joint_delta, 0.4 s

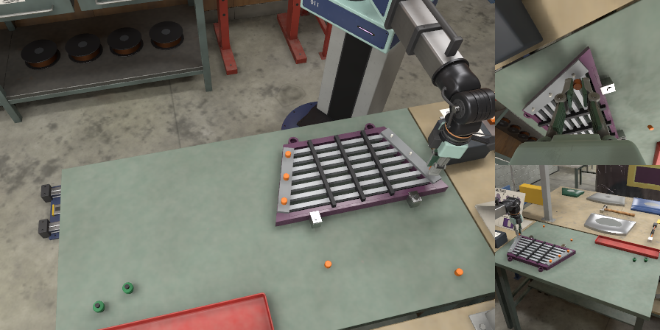R joints -57 88 92 92 0 -88 -69, 397 542 75, 0 0 -100, 81 59 0, 15. Torso joints 680. Base. Camera 1166 628 965, -40 -40 -82, -70 71 -1

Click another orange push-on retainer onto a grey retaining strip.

R495495498498502505505485 B500500500
